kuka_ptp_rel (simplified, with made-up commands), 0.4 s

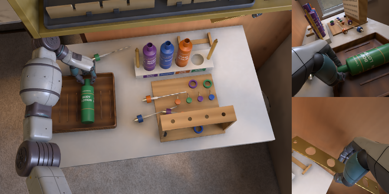R joints 119 55 -100 76 84 -48 16, 910 -425 268, 4 1 -100, 99 14 5, 40, tips 21 28 153, 30 88 155, 6 88 154. L joints 77 28 -37 51 84 -102 -75, 783 277 38, -27 1 -96, 4 100 0, 6, tips 22 -39 153, 24 -76 155, 9 -54 81. Torso joints 481. Base. Camera 263 77 1195, 33 -4 -94, -13 -99 0

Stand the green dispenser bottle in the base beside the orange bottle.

R: PTP_REL {A1 -0.05, A2 0.01, A3 -0.01, A4 0.00, A5 0.01, A6 0.04, A7 -0.01}
R: GRIP(24.6)
L: PTP_REL {A1 -5.18, A2 5.77, A3 3.81, A4 16.97, A5 0.24, A6 5.53, A7 2.88}
L: GRIP(0.0)
L: SET_middle({middle_x 0.0, middle_y -1.1, middle_z -1.3})
